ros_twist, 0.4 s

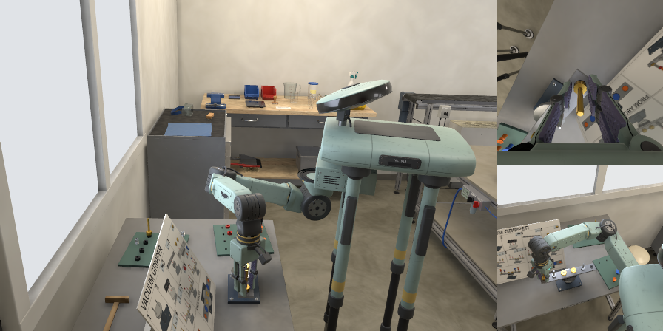R 374 461 118, 0 0 -100, 62 78 0, 28. Base. Camera 183 1428 860, 19 -91 -36, -98 -21 4

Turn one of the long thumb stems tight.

twist: {linear: {x: 0.000, y: -0.001, z: -0.001}, angular: {x: 0.01, y: -0.01, z: 1.85}}
gripper: {position: 0.000}
cmd_vel: {linear: {x: 0.000, y: 0.000}, angular: {z: 0.000}}
